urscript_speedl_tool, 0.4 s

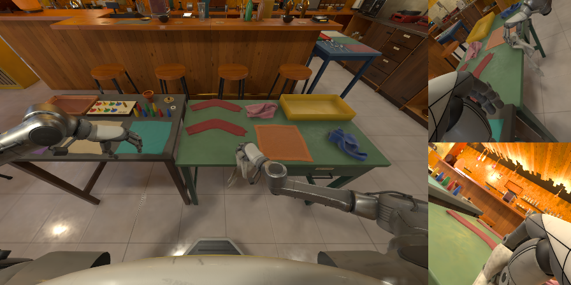R 133 603 433, -24 82 51, -36 -57 74, 0, tips 18 45 133, 25 59 135, 6 59 135, -11 55 131. L -342 458 330, 0 100 0, -87 0 -50, 69, tips 12 -8 134, 25 -94 135, 7 -93 135, -11 -94 131. Base. Head 0 50. Camera 1457, 0 77 64, 100 0 0

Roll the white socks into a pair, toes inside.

speedl(in_tool([0.011, 0.055, 0.046, 0.13, 0.15, -0.22]), a=5) # right
rq_move(255) # right
set_thumb([0.000, 0.000, 0.000]) # right
set_index([0.000, 0.000, 0.000]) # right
set_middle([0.000, 0.000, 0.000]) # right
set_ring([0.000, 0.000, 0.000]) # right
speedl(in_tool([0.000, 0.000, 0.000, 0.00, 0.00, 0.00]), a=5) # left
rq_move(85) # left
set_thumb([0.000, 0.000, 0.000]) # left
set_index([0.000, 0.000, 0.000]) # left
set_middle([0.000, 0.000, 0.000]) # left
set_ring([0.000, 0.000, 0.000]) # left
set_base([0.000, 0.000, 0.000])
set_head([0.00, 0.00])
